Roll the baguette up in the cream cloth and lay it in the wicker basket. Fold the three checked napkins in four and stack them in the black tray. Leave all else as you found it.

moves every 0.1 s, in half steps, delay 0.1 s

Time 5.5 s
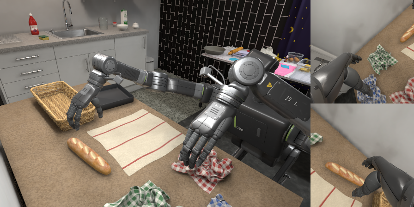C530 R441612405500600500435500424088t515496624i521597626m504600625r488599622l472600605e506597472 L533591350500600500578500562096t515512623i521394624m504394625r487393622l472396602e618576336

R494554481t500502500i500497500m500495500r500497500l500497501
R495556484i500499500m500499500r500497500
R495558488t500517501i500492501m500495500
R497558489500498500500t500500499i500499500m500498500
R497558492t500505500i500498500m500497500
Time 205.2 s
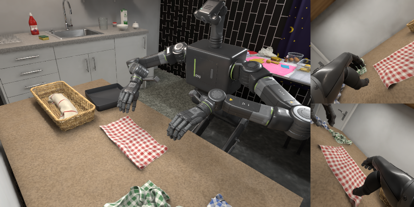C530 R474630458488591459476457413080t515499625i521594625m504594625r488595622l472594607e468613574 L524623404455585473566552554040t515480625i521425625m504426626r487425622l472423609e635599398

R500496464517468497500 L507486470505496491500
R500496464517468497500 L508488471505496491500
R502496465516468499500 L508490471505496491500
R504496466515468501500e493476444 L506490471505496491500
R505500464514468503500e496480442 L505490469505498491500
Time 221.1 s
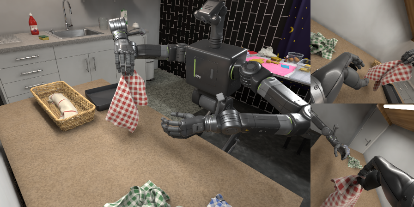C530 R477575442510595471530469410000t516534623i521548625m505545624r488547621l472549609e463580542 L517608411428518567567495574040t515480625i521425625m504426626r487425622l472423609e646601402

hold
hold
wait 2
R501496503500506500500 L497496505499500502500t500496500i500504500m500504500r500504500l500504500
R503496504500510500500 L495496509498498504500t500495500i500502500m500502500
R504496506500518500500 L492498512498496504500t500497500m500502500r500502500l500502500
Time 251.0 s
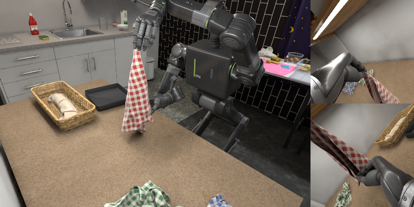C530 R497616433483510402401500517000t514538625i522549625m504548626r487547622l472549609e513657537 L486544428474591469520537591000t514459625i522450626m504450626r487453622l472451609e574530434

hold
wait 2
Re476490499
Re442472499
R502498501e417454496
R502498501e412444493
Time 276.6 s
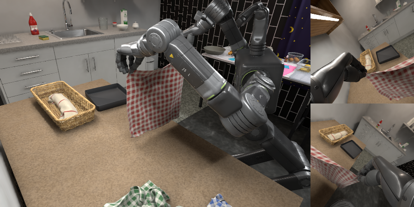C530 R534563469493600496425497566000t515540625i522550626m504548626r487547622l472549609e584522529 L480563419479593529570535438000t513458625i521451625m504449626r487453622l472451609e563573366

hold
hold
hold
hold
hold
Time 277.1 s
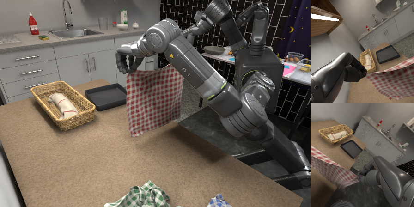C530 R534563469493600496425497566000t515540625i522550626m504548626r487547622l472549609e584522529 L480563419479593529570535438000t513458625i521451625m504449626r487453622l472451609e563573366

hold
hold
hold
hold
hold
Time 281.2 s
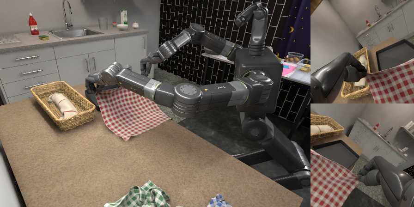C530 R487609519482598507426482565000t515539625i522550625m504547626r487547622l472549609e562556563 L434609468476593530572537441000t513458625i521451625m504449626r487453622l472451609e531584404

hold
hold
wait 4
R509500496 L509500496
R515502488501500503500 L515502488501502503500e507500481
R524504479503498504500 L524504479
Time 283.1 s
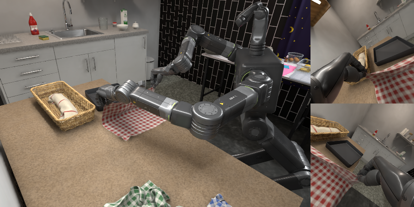C530 R502617503473595512425471560000t514539625i522550625m504547626r487547622l472549609e560557555 L449617452471589535567545441000t513458625i521451625m504449626r487453622l472451609e544589382

R531528471504496506500e484548483 L532526469506500505500
R532528472504496506500e485552486 L533528470504500505500
R530526473504494506500e487552482 L531526471504500505500
R530528473504494506500e489554483 L530528473504500505500
R529530474504496506500e490556477 L530528473506500505500
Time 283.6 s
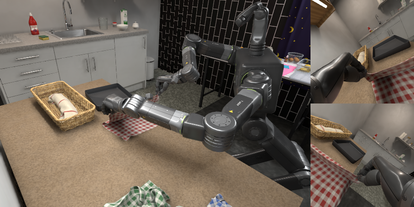C530 R509625496467593514424465555000t514539625i522550625m504547626r487547622l472549609e556569552 L456625445467586539565551444000t513458625i521451625m504449626r487453622l472451609e553593374

R530530473504496505500e491558478 L530530473506500505500
R527532473503496504500e494560477 L530530473504500505500
R527532473503496504500e497558476 L527530473504500505500
R528532476502496505500e498556477 L526530475504500506500
R524528479504496506500e499542475 L524530479504500505500
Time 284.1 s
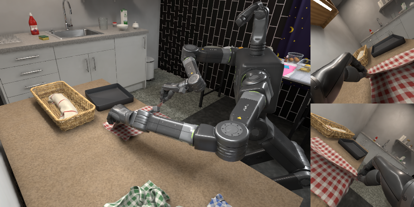C530 R515633489463592515424461552000t514539625i522550625m504547626r487547622l472549609e554583547 L462633438463583542563556446000t513458625i521451625m504449626r487453622l472451609e561597368

R521524481e499524475 L523524482503500504500
R515518488e499508479 L516518486
R511512492502498501500 L511510492501500503500
R506506496 L507504499502500501500
hold
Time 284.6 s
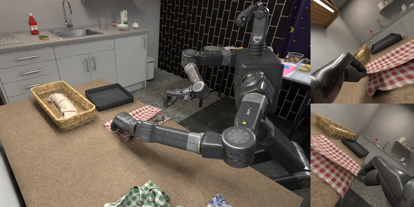C530 R519638485461590517424458549000t514539625i522550625m504547626r487547622l472549609e554589542 L466638434460581544562559447000t513458625i521451625m504449626r487453622l472451609e566600365

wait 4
R505500498498498499500 L503500499
R510502494498496499500e501512498 L506502496
R515506488497492496500e502526501 L511508492502500501500
R519510485496490495500e504536502 L515510488503500504500
R520512483496488494500e505540503 L518512487
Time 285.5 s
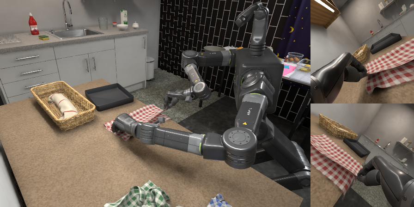C530 R520639484461591515422459547000t514539625i522550625m504547626r487547622l472549609e554591542 L467639433460580544562559448000t513458625i521451625m504449626r487453622l472451609e568601365

R521512481496488494500e506540501 L516510486e521520495
R520512483496488494500e506536501 L514510487502500501500e518522496
R518510487497490496500e504530500 L513510489e517520497
R514506491496494498500e504524500 L508504493502500501500
R510502494498496499500e505520498 L508502497
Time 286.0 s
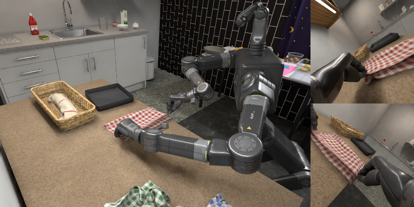C530 R524643479465593508416465541000t514539625i522550625m504548626r487547622l472549609e556600543 L470643429459579546561561449000t513458625i521451625m504449626r487453622l472451609e572605363

R505500498 L505502498
hold
L502498501
hold
hold
hold
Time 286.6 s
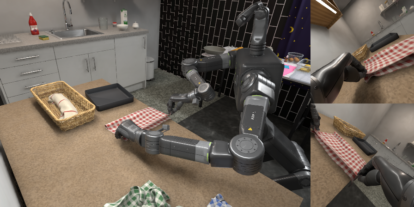C530 R525643478466594507415466540000t514539625i522550625m504548626r487547622l472549609e556603544 L471643429459579546561561449000t513458625i521451625m504449626r487453622l472451609e573606363

Rm500495497 L504496502501500503500t504484494
R504498502501498498500t502511496i499497499m500501499r500505500l499505501 Lt503491496i499503498m500500498r500495500l499496501
Rt501497498i499509500m500511500r500510500l499512501 Lt502505499i500491500m500491499r500490500l499488501
R502498501t501488499i499514500m500515500r499518500l500518500 Lt502514500i500484501m500490499r499482500l500482500
Rt501485500i499516500m500518500r501513500 Lt503517501i500484501m500487500r501487500
Rt500489501i500511500m500510500r501508499l501506499 Li500489500r501492499l501494499e504512502
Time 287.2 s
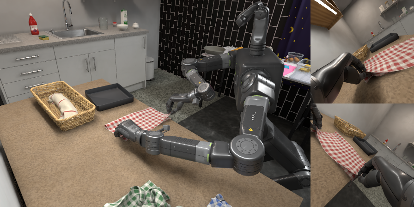C530 R526643478466594507414466539006t515537624i521557626m504557626r487558622l471561610e556603544 L471643429458578546560562449006t514463624i521443625m504442625r487442622l471439610e574606363

R504496500r501505500l501504500 L503496499t500504500i500496499r501495500l501496499
R507496499t500499500 L505496498
R511492497e498488490 L507492495
R513490493e494474486 L511490492
R516486490e492460480 L515486488e515496492
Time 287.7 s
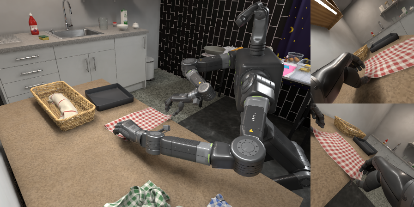C530 R526643478466594507414466539027t515526624i521568626m504567626r488568622l473570610e556602543 L471643428458578546560562449026t515474624i521433625m504433625r488432622l473430609e575607363

R519482489e493454478 L516482486e519496489
R521474490e493448478 L518472487e519490489
R521466490e495446479 L515464488e517484489
R517456493e497444480 L514456491e514480489
R512450495e498442486 L510450494e512478490
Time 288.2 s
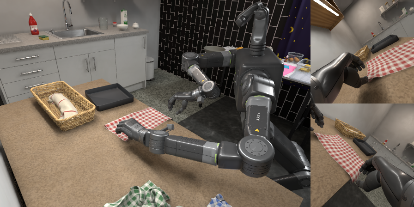C530 R530638475466594507414466539027t515526624i521568626m504567626r488568622l473570610e554591539 L475638425458578546560562449026t515474624i521433625m504433625r488432622l473430609e579605360

R508448497e500446491 L506448496e506478492
R504450500e503454495 L504448500e505480494
R502466501e502472496 L502464501e502488496
Le501494498
hold
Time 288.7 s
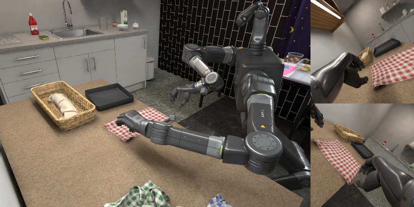C530 R532627474466594507414466539027t515526624i521568626m504567626r488568622l473570610e554579538 L476627423458578546560562449026t515474624i521433625m504433625r488432622l473430609e580599358

hold
hold
hold
R496496507498496504500t500498500i500502500m500503500r500502500l500503500 L509496509502498501500t500503500i500497500m500497500r500497500l500497500
R491494513497492510500t500492500i500508500m500508500r500508500l500508500 L515494519504496502500t500508500i500492500m500492500r500492500l500492500
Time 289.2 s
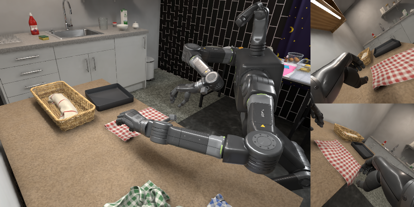C530 R532627474466594507414466539027t515526624i521568626m504567626r488568622l473570610e554579538 L476627423458578546560562450026t515474624i521433625m504433625r488432622l473430609e580599358

R482490522499488515500i500507500e500502531 L522492532505492503500e513498496
R477490527497486519500t500495500e500514543 L526488541509490505500
R470490532498484521500e501522555 L533488546511490505500
R469490534497482523500e503522560 L533488549511490505500
R467490535496480525500e506520564 L534490551511490505500
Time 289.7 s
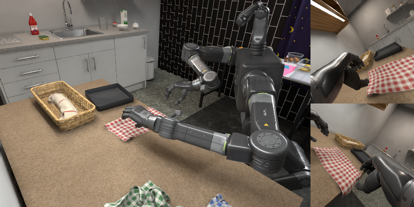C530 R525625480453588501416455530042t515519624i521575626m504575626r488576622l473577610e554581547 L481625432453574548561567458042t515482624i521425625m504425625r488424622l473422609e583597357

R467490533496480525500e509512565 L534488551511488505500
R467490535496480525500e513510567 L534488551511488505500
R469488534496480525500 L534486551511490505500
R468490535496482525500 L534488551511490505500
R467488535496482525500 L534488551511490505500
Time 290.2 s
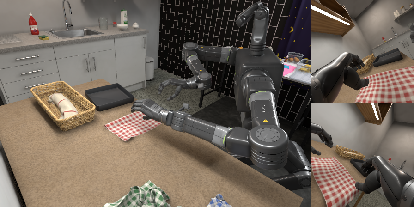C530 R516623487436576489423439517042t515519624i521575626m504575626r488576622l473578610e557584563 L489623444445567550562573470042t515482624i521425625m504425625r488424622l473422609e582592357

R467490535496480525500 L534490551511488505500
R469490534496480525500e523492557 L535490550511488505500
R473492531498482521500 L533488546509490505500
R475492527497486519500 L527490539507492504500
R483494520498488513500 L518492530507494504500
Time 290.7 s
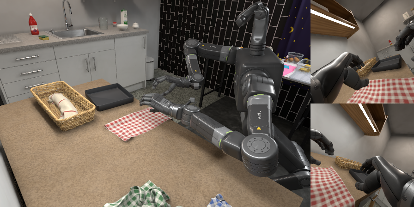C530 R507620494425562477435425508042t515519624i521575626m504575626r488576622l473578610e562582577 L497620456437560550561578483042t515482624i521425625m504425625r488424622l473422609e581603359

R488496514497492510500 L514494521
hold
L504496505
R502498501500500500500
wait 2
B500498502
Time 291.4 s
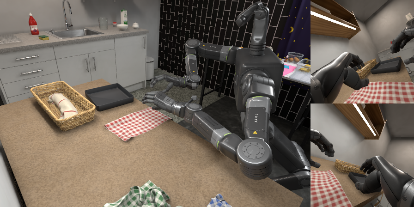C530 R505620496423558472439421506042t515519624i521575626m504575626r488576622l473578610e564583582 L499620459436558550560579486042t515482624i521425625m504425625r488424622l473422609e580609361

B502492508
B504484517
B506475527
B507467535
B509460543
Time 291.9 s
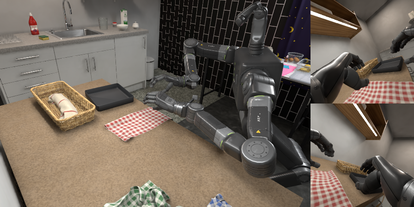C530 R504620496424558469439421503042t515519624i521575626m504575626r488576622l473578610e560583585 L500620459433558547561579489042t515482624i521425625m504425625r488424622l473422609e585609365

B512453551
B514447558
B515441564
B517437569
B518433573
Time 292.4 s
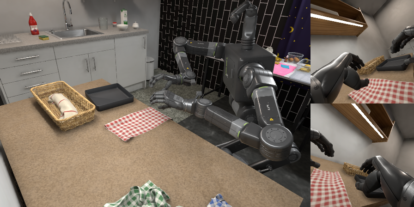C530 R504620498432558455439421491042t515519624i521575626m504575626r488576622l473578610e542583595 L507620460426558534562579500042t515482624i521425625m504425625r488424622l473422609e608609384

B519431575
B519430576
B519430576
B519431575
B519433574
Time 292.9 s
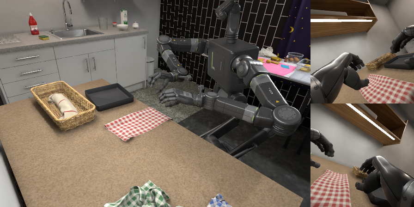C530 R503619500446558438444421475042t515519624i521575626m504575626r488576622l473578610e513583603 L516619464419558512559579517042t515482624i521425625m504425625r488424622l473422609e634609418

R499498502 B517436570
B516439566
B515444561
B513450554
B511456548
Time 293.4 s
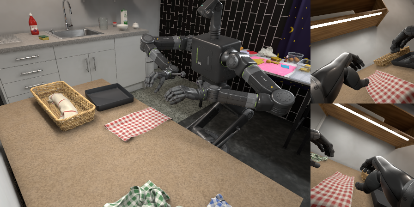C530 R501619501463558427452421462042t515519624i521575626m504575626r488576622l473578610e485583603 L522619469419558492553579531042t515482624i521425625m504425625r488424622l473422609e649609454

B508463540
B506471531
B504480522
B503488513
hold
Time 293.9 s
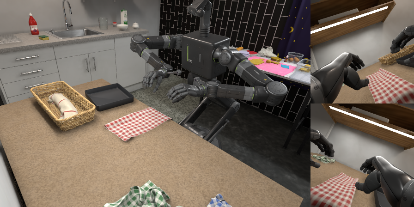C530 R500619501474558423457421456042t515519624i521575626m504575626r488576622l473578610e471583600 L525619473421558481549579538042t515482624i521425625m504425625r488424622l473422609e653609475

hold
hold
hold
hold
R503506508496500503500t500499500i500501500m500501500l500501500 L500504509496500503500t500501500i500499500m500499500r500499500l500499500
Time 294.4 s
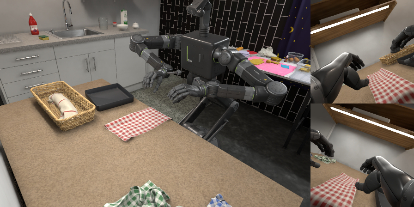C530 R500619501474558423458421455042t515519624i521575626m504575626r488576622l473578610e470583600 L526620472421558480548579539042t515482624i521425625m504425625r488424622l473422609e653609476

R509514509495500506500t500498500i500502500m500502500r500502500l500502500 L504514513495500506500t500502500i500498500m500498500r500498500l500498500
R514526512491500509500 L511524519493500510500m500498500
R518532514487500511500 L511530522491500513500
R519540516485500512500e511544483 L512538524487500516500
R519542516484500514500e513542480 L512542524487500516500
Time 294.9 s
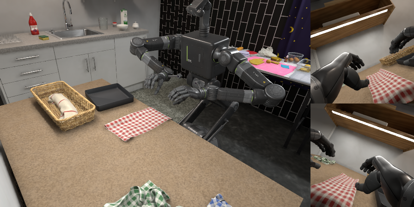C530 R502624502471552420462417460045t515517624i521577626m504577626r488578622l473579610e470589599 L527624475418552478543583535045t515483624i521423625m504423625r488422622l472421609e655615480

R517544515486500515500e515548483 L513544523487500516500
R516546513486500515500e513562493 L511546517487500516500
R511546513484500514500e513574505 L509546514485500517500
R511550510485500512500e514582512 L507548513486498515500
R509550509486500513500e519580516 L508548511487500516500
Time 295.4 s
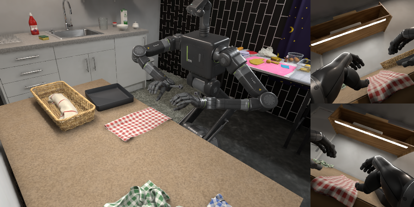C530 R506634505466537414473408471045t515517624i521577626m504577626r488578622l473579610e474602596 L530634479412538472531592525046t515483624i521423625m504423625r488422622l472421609e658632495

R507552508486500513500e522576518 L507552508488500514500
R505552507486500513500e524570519 L507550508488502514500
R505552507487498511500e526570520 L505550507488500514500
R504546506487498511500e527564518 L504548506488500514500
R500542504487500511500e528558516 L499542502488500514500
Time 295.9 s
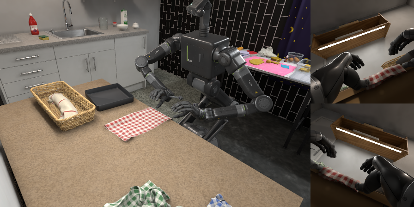C530 R508647507463523410483403482045t515517624i521577626m504577626r488578622l473579610e479621600 L532647481408523469519597516046t515483624i521423625m504423625r488422622l472421609e655638498

R488532492488500510500e525546513 L488530492490500511500
R476522481492500507500e522536509 L476520481494500508500
R470510476e514524507 L472508476
R473502477 L473500477
R481498484 L480496483
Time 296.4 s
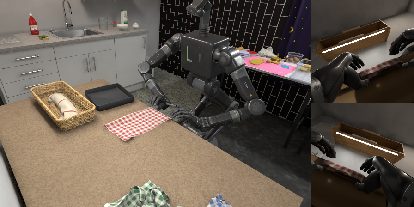C530 R504654504461513409490401490045t515517624i521577626m504577626r488578622l473579610e485632604 L528654478406513468510599509046t515483624i521423625m504423625r488422622l472421609e647643498

R488496489 L486494488
R493496496 L494494495
R496496500 L498496499
hold
hold
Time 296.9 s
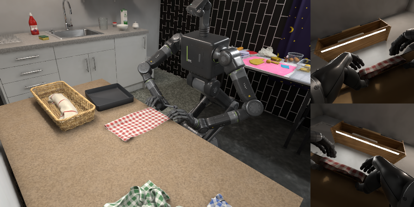C530 R501654501462513409490401490045t515517624i521577626m504577626r488578622l473579610e485631603 L525653475406513468511599509046t515483624i521423625m504423625r488422622l472421609e644644497

L499500502
R498500499497500501500 L498504499497502501500
R497502496 L496504495
R497502496 L493502492
R495498497 L492498494
L491498495
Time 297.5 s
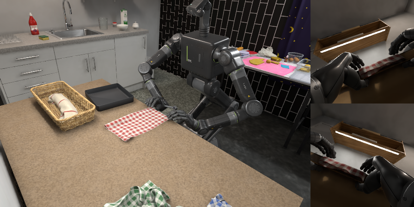C530 R501654500462512408491401491045t515517624i521577626m504577626r488578622l473579610e486632602 L524654474406513468511599508046t515483624i521423625m504423625r488422622l472421609e643644497

R496494500 L495496497
R499490502 L498490499
R499488502 L501488503
R501490503 L501490503
L503494504
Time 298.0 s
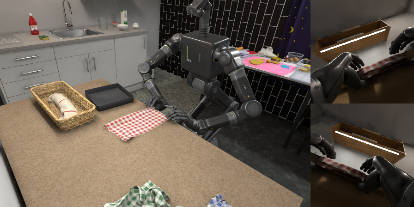C530 R500653499462512408491401491045t515517624i521577626m504577626r488578622l473579610e485631602 L523653473406513468511599508046t515483624i521423625m504423625r488422622l472421609e642644496

R503496504 L505494507
R504496505 L507496508
R505496507 L509496509
R505496507 L509496509
R505496507 L506494510
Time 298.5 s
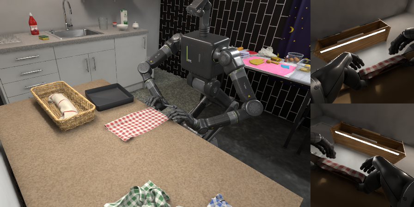C530 R500653500461512409491401490046t515516624i521577626m504577626r488578622l473579610e485631603 L524653474406513468511599508046t515484624i521423625m504423625r488422622l472421609e644644497

R505494507 L507492508
R505492507 L507492508
R505488507 L505490507
R506486505 L504488506
R504486505 L504486505
